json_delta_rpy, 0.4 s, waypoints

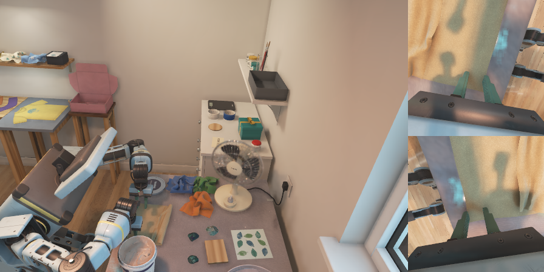R 484 -84 21, -1 13 -99, 100 0 -1, 32. L 492 106 20, 0 -13 -99, -100 1 0, 32. Base. Camera 786 -988 1129, 0 86 -52, 100 3 6

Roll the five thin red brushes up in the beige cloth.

{"right": {"position": {"x": 0.3, "y": 0.0, "z": -6.9}, "rotation": {"roll": -0.3, "pitch": -0.2, "yaw": 0.0}}, "left": {"position": {"x": 0.2, "y": 1.2, "z": -7.4}, "rotation": {"roll": 0.5, "pitch": 0.1, "yaw": 0.0}}, "base": {"forward": -0.2, "left": 0.0, "turn_left": 0.0}}
